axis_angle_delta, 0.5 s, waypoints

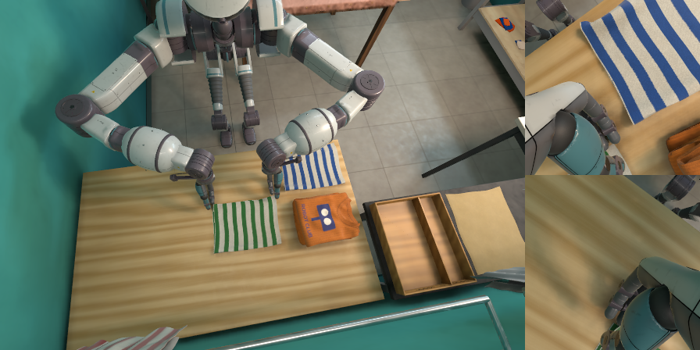R 768 -160 819, 72 0 -70, -70 -1 -72, 19, tips 21 38 153, 30 77 155, 6 78 154. L 763 134 819, 72 2 -70, 70 1 72, 19, tips 21 -38 153, 30 -78 154, 6 -77 154. Base. Camera 1019 5 1814, -33 8 -94, 15 99 3

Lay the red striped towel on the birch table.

right position: -1.0 -1.3 1.4; rotation: -0.24 0.79 -0.56 0.1; gripper: 1.9; thumb: 0.0 0.0 0.0; index: 0.0 0.0 0.0; middle: 0.0 0.0 0.0
left position: -1.0 0.6 1.4; rotation: 0.05 1.00 0.05 0.1; thumb: 0.0 0.0 0.0; index: 0.0 0.0 0.0; middle: 0.0 0.0 -0.1
